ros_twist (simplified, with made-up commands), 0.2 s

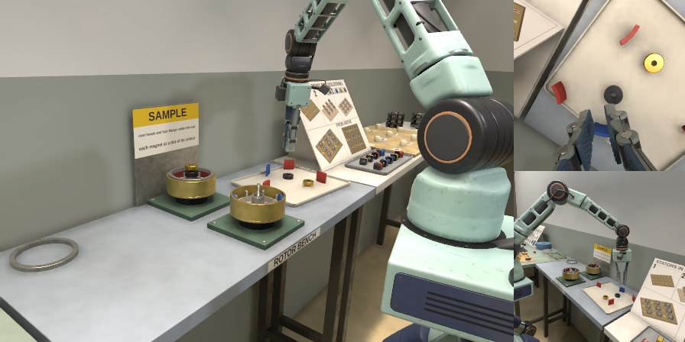R 463 -398 107, 9 -10 -99, -62 78 -13, 17. Base. Camera 61 640 358, 42 -86 -29, -89 -45 4

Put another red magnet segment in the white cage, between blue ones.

twist: {linear: {x: 0.058, y: -0.220, z: -0.080}, angular: {x: -0.02, y: -0.01, z: 0.00}}
gripper: {position: 0.017}
cmd_vel: {linear: {x: 0.000, y: 0.000}, angular: {z: 0.00}}
